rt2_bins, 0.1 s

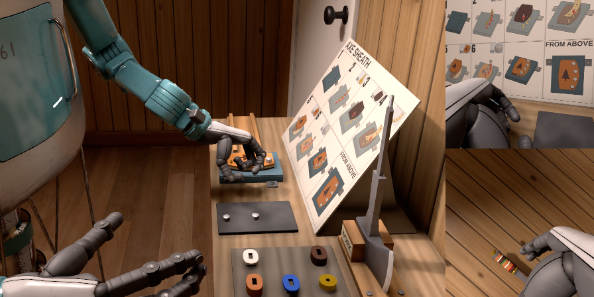R 416 -239 253, 45 89 9, 89 -45 5, 96, tips 15 -12 123, 21 106 124, 4 106 125. L 423 231 57, 43 -33 -84, -61 -79 0, 13, tips 18 -27 107, 17 -67 108, 7 -44 74. Base. Camera 584 -595 552, -22 86 -45, 97 25 -1

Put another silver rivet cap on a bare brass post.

0 128 128 128 128 128 128 0 128 128 128 128 128 128 128 128 128 128 120 122 128 128 121 219 128 128 128 128 128 128 128 128 128 128 128 128
